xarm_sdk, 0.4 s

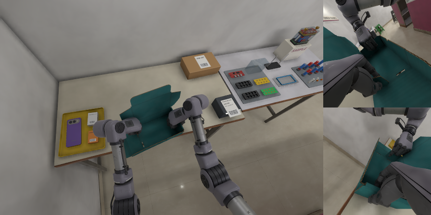R 615 -115 853, 1 -8 -100, -1 100 -8, 10, tips 17 22 127, 20 45 113, 5 50 114, -11 51 110, -27 39 61. L 624 103 858, 7 -9 -99, -21 97 -10, 0, tips 14 -38 123, 21 -50 125, 5 -45 62, -12 -43 55, -28 -40 50. Base. Camera 342 78 1634, 45 -16 -88, -24 -97 5
right.set_servo_cartesian([615.4, -114.9, 852.7, -175.4, 0.3, -179.1])
right.set_gripper_position(92)
right.move_thumb(16.7, 21.7, 126.5)
right.move_index(20.5, 44.6, 113.0)
right.move_middle(5.0, 49.6, 113.9)
right.move_ring(-11.4, 51.3, 110.5)
right.move_little(-27.4, 39.2, 60.6)
left.set_servo_cartesian([623.7, 102.8, 857.6, -174.1, 2.8, -167.8])
left.set_gripper_position(0)
left.move_thumb(13.9, -38.4, 123.2)
left.move_index(20.6, -49.6, 125.4)
left.move_middle(5.0, -45.5, 62.1)
left.move_ring(-11.8, -43.4, 55.5)
left.move_little(-27.7, -39.9, 50.5)
base.move(0.0, 0.0, 0.0)

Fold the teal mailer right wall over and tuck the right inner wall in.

right.set_servo_cartesian([613.4, -117.2, 854.1, -176.1, -0.1, -180.3])
right.set_gripper_position(0)
right.move_thumb(21.8, 54.1, 117.5)
right.move_index(19.5, 35.6, 106.0)
right.move_middle(5.0, 40.7, 107.0)
right.move_ring(-10.4, 42.3, 103.7)
right.move_little(-27.2, 38.4, 61.3)
left.set_servo_cartesian([622.1, 102.6, 852.0, -174.0, 2.0, -167.7])
left.set_gripper_position(5)
left.move_thumb(17.8, -59.2, 115.2)
left.move_index(18.7, -28.0, 114.2)
left.move_middle(5.0, -44.7, 62.9)
left.move_ring(-11.6, -43.5, 55.5)
left.move_little(-27.5, -39.9, 50.3)
base.move(0.1, 0.0, 0.0)
